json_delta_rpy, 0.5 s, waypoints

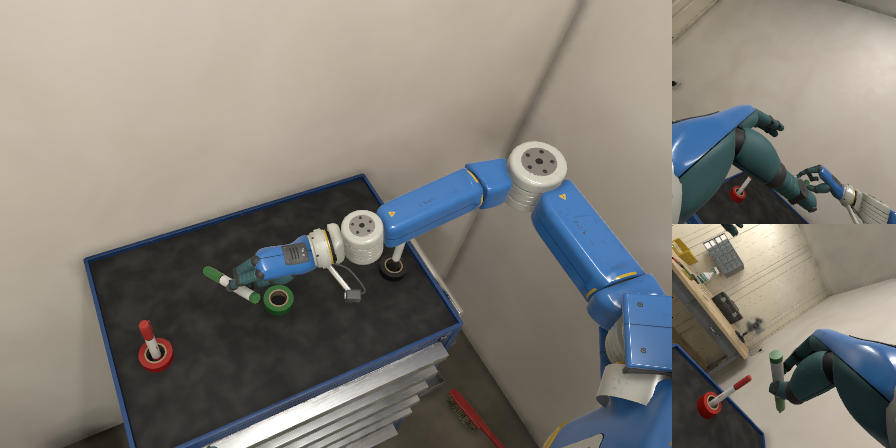R 698 -59 219, 61 35 -71, 42 62 67, 4, tips 15 34 124, 16 60 126, 7 45 63. L 515 187 292, 25 -97 6, -90 -26 -35, 96, tips 15 12 123, 21 -106 124, 4 -106 125. Camera 417 310 1004, 20 -57 -79, -89 -44 9

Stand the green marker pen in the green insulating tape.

{"right": {"position": {"x": -9.7, "y": -77.8, "z": 54.4}, "rotation": {"roll": 22.5, "pitch": 22.4, "yaw": -16.2}, "grip": 0.00, "thumb": {"thumb_x": 1.6, "thumb_y": 15.2, "thumb_z": -5.3}, "index": {"index_x": 2.7, "index_y": -15.0, "index_z": -5.4}, "middle": {"middle_x": 0.0, "middle_y": 0.0, "middle_z": -0.1}}, "left": {"position": {"x": 0.0, "y": 0.3, "z": -0.2}}}
